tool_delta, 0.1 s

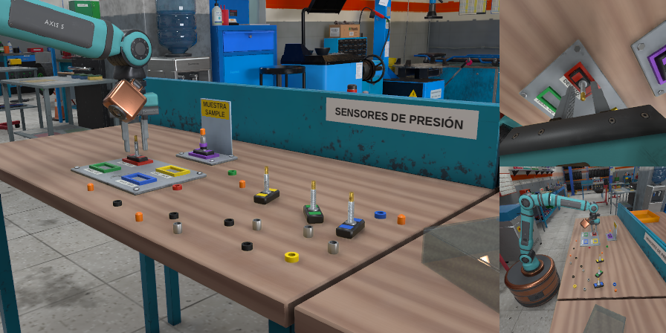R -274 248 1186, 0 100 0, 95 0 33, 30. Camera 296, -1 25 97, 100 2 0

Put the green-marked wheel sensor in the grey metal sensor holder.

R501500490
